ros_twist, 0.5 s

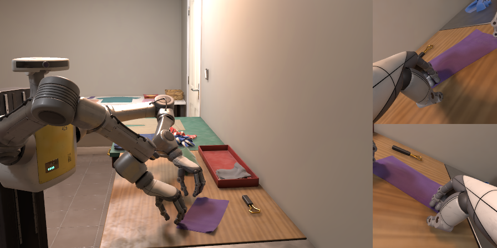R 629 -69 27, 12 15 -98, 99 7 13, 22, tips 15 32 134, 25 69 135, 7 70 135, -12 70 132. L 628 140 26, 12 -14 -98, -99 7 -13, 22, tips 15 -31 134, 25 -70 135, 6 -69 135, -11 -70 131. Base. Camera 997 -1060 571, -30 93 -21, 95 31 1

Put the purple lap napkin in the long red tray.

right_twist: {linear: {x: -0.024, y: -0.001, z: 0.059}, angular: {x: 0.00, y: 0.07, z: 0.00}}
right_gripper: {position: 0.022}
right_thumb: {thumb_x: 0.000, thumb_y: 0.000, thumb_z: 0.000}
right_index: {index_x: 0.000, index_y: 0.000, index_z: 0.000}
right_middle: {middle_x: 0.000, middle_y: 0.000, middle_z: 0.000}
right_ring: {ring_x: 0.000, ring_y: 0.000, ring_z: 0.000}
left_twist: {linear: {x: -0.023, y: 0.000, z: 0.059}, angular: {x: 0.00, y: 0.08, z: 0.00}}
left_gripper: {position: 0.022}
left_thumb: {thumb_x: 0.000, thumb_y: 0.000, thumb_z: 0.000}
left_index: {index_x: 0.000, index_y: 0.000, index_z: 0.000}
left_middle: {middle_x: 0.000, middle_y: 0.000, middle_z: 0.000}
left_ring: {ring_x: 0.000, ring_y: 0.000, ring_z: 0.000}
cmd_vel: {linear: {x: 0.000, y: 0.000}, angular: {z: 0.000}}
